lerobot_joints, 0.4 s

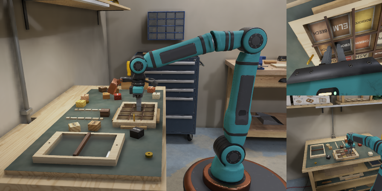R joints -6 -9 115 0 74 7, 548 51 40, 0 0 -100, 2 100 0, 18. Base. Camera 443 1218 466, 7 -95 -29, -100 -7 -1
{"j1.pos": -6.0, "j2.pos": -9.3, "j3.pos": 115.4, "j4.pos": -0.1, "j5.pos": 73.8, "j6.pos": 7.1, "grip.pos": 16, "forward.pos": 0.0, "left.pos": 0.0, "turn_left.pos": 0.0}

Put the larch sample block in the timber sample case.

{"j1.pos": -5.8, "j2.pos": -9.8, "j3.pos": 112.2, "j4.pos": -0.1, "j5.pos": 77.4, "j6.pos": 6.9, "grip.pos": 16, "forward.pos": 0.0, "left.pos": 0.0, "turn_left.pos": 0.0}
